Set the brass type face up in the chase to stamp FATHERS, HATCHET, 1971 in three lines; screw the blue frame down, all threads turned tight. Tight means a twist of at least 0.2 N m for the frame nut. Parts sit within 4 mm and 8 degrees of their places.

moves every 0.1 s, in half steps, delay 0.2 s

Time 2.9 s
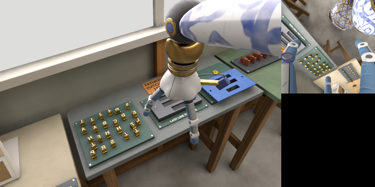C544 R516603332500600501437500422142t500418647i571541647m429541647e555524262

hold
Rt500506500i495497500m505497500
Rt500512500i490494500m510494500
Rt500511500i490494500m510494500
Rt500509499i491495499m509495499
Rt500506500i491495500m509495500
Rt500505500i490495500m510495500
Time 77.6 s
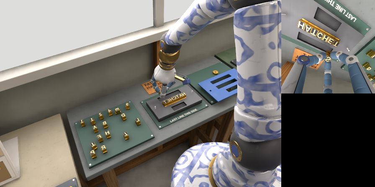C544 R511651404489599510411495455015t500486646i514507647m485508647e549533347

R495524495500496502500
R496524497
R498520498
R499512496
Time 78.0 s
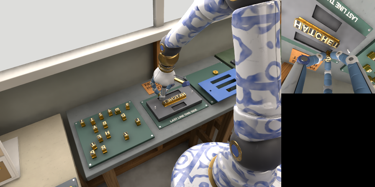C544 R510654403488599510412494453015t500486646i514507647m485508647e548534348

R501506496
R500504500495500497500
R499506504487500493500
R497510505481500492500
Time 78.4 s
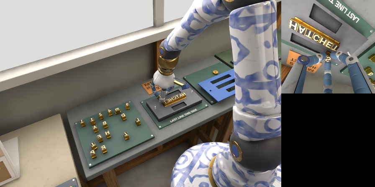C544 R510656403488599510412494453015t500486646i514507647m485508647e547535350

R495512505483500492500m514496494
R495508503491500494500
R498502500496500497500
hold
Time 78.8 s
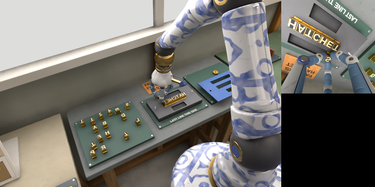C544 R510658404494600498412494454015t500486646i514507647m485508647e545538355

hold
Rt500505498i490496496m511497496
Rt500502500i497499499m504499499
Rt500499500i501500500m499500500
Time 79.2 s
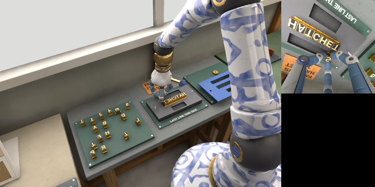C544 R510658404495600498412494454015t500486646i513507647m485508647e545539356

Rt500499500i501501500m499501500
Rt500498500i501501500m499501500
R500502500t500498500i502502500m499501500
Rt500496499i503502499m497502499
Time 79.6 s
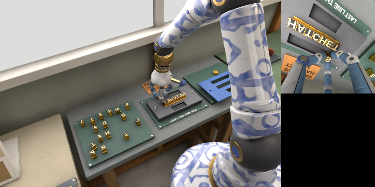C544 R510658404495600498412494454019t500485646i515508647m483509647e545539356

hold
Rt500498500i502501500m499501500
hold
R500496500
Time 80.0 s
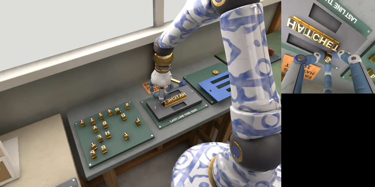C544 R510659404495600498412494454026t500481646i518510646m480511647e545539356

R500482500
R496468497
R480472479t500499500m501500500
R460484459
R443492439
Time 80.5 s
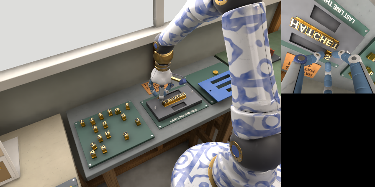C544 R510656404495600498412494454026t500481646i518510647m481511647e545538354

R434496427t500499501
R428498422
R427500421
R427500421
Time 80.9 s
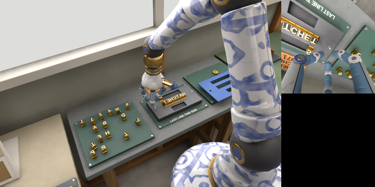C544 R500653394495600498412494454026t500480646i518510647m481511647e541535348

R427498421
R427498421
R428500424
R428500424
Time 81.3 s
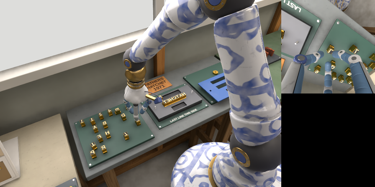C544 R483653375495600498411494454026t500479647i518510647m481511647e534534342

R427500421
R426502421498500500500
R430506426
R445508442500500500500
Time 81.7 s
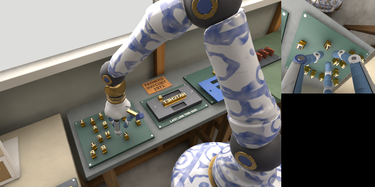C544 R467653358495600498411494454026t500479647i518510647m481511647e526535338

R462506457
R480504477
hold
hold
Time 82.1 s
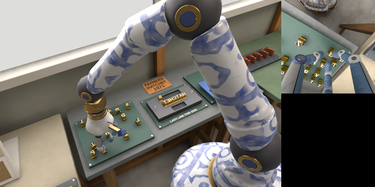C544 R455654345495600498411495454026t500479647i518510647m481511647e518538334

hold
R498510500500502500500
R496520499
R496526499
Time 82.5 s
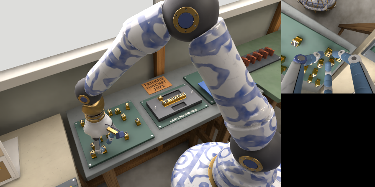C544 R454654344495600498411495454026t500479647i518510647m481511647e518538334

R500524500
R500514500
hold
hold
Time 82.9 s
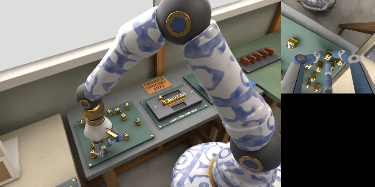C544 R454659344495600498411495455026t500479647i518510647m481511647e515540335

hold
Rt500506500i495498500m505497500
hold
Rt500506500i495497500m506497500
Rt500506499i499500499m501499499
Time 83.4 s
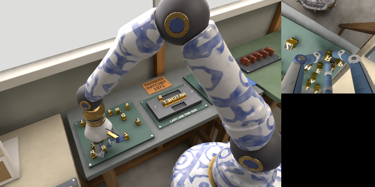C544 R454660344495600498411495455024t500480647i517510647m482510647e514541335

Rt500503499i496498498m505498498
Rt500505497i491495496m509495495
Rt500507496i487493494m513492493
Rt500508496m514492493
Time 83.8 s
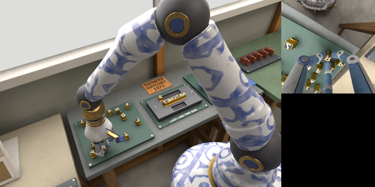C544 R454660344495600498411495455018t500486647i516509647m484509648e514541335

R502486500i488494494m513494493
R502460500
R510450510
R527458528502500502500i487495494
